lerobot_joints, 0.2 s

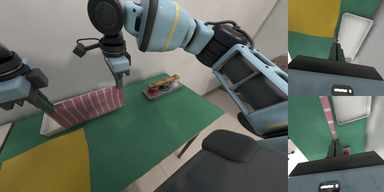R joints 143 29 -83 97 98 -100 -19, 543 -119 934, 14 0 -99, 99 -4 14, 2. L joints 154 27 -98 95 -74 89 -25, 547 103 932, 15 0 -99, 99 -3 15, 2. Torso joints 240. Base. Camera 235 -43 1146, 64 -39 -67, -52 -85 0
{"right_j1.pos": 143.1, "right_j2.pos": 29.5, "right_j3.pos": -83.2, "right_j4.pos": 96.7, "right_j5.pos": 98.4, "right_j6.pos": -99.6, "right_j7.pos": -19.4, "right_grip.pos": 2, "left_j1.pos": 153.7, "left_j2.pos": 26.5, "left_j3.pos": -97.8, "left_j4.pos": 95.0, "left_j5.pos": -74.0, "left_j6.pos": 89.2, "left_j7.pos": -24.6, "left_grip.pos": 2, "t1.pos": 240.1, "forward.pos": 0.0, "left.pos": 0.0, "turn_left.pos": 0.0}

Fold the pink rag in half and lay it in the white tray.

{"right_j1.pos": 142.5, "right_j2.pos": 22.5, "right_j3.pos": -84.0, "right_j4.pos": 86.7, "right_j5.pos": 92.8, "right_j6.pos": -97.3, "right_j7.pos": -23.8, "right_grip.pos": 0, "left_j1.pos": 152.5, "left_j2.pos": 28.2, "left_j3.pos": -98.6, "left_j4.pos": 89.7, "left_j5.pos": -78.5, "left_j6.pos": 88.3, "left_j7.pos": -30.4, "left_grip.pos": 1, "t1.pos": 240.1, "forward.pos": 0.0, "left.pos": 0.0, "turn_left.pos": 0.0}
